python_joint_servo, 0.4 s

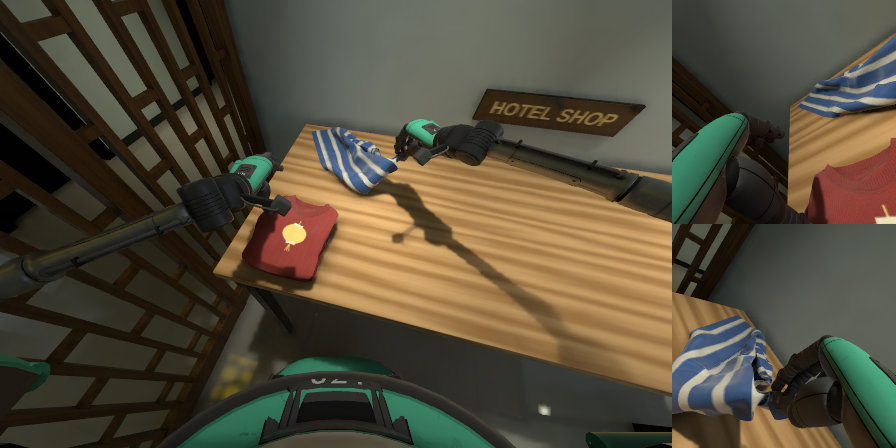R joints 76 56 -85 94 43 -23 40, 642 -181 946, 39 16 -91, 82 38 42, 0, tips 15 45 123, 22 57 125, 4 54 125, -13 51 122, -28 53 109. L joints 45 61 -59 129 8 -60 68, 505 149 944, 41 -5 -91, -90 13 -41, 96, tips 16 12 123, 21 -102 125, 4 -106 126, -13 -107 122, -28 -104 102. Torso joints 277. Base. Head 0 48. Camera 117 0 1322, 60 0 -80, 0 -100 0
right.servo_j([1.330, 0.970, -1.476, 1.643, 0.742, -0.409, 0.694])
right.gripper.move(0.000)
right.move_thumb(0.015, 0.045, 0.123)
right.move_index(0.022, 0.057, 0.125)
right.move_middle(0.004, 0.054, 0.125)
right.move_ring(-0.013, 0.051, 0.122)
right.move_little(-0.028, 0.053, 0.109)
left.servo_j([0.777, 1.058, -1.033, 2.253, 0.143, -1.047, 1.182])
left.gripper.move(0.096)
left.move_thumb(0.016, 0.012, 0.123)
left.move_index(0.021, -0.102, 0.125)
left.move_middle(0.004, -0.106, 0.126)
left.move_ring(-0.013, -0.107, 0.122)
left.move_little(-0.028, -0.104, 0.102)
torso.move(0.277)
base.move(0.000, 0.000, 0.000)
head.move(0.001, 0.839)

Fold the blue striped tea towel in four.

right.servo_j([1.237, 1.213, -1.361, 1.890, 0.595, -0.458, 0.875])
right.move_thumb(0.018, 0.070, 0.110)
right.move_index(0.020, 0.041, 0.118)
right.move_middle(0.005, 0.047, 0.121)
left.servo_j([0.777, 1.057, -1.033, 2.254, 0.142, -1.048, 1.182])
left.move_thumb(0.015, 0.012, 0.123)
left.move_index(0.021, -0.105, 0.125)
left.move_ring(-0.012, -0.107, 0.121)
left.move_little(-0.028, -0.104, 0.103)
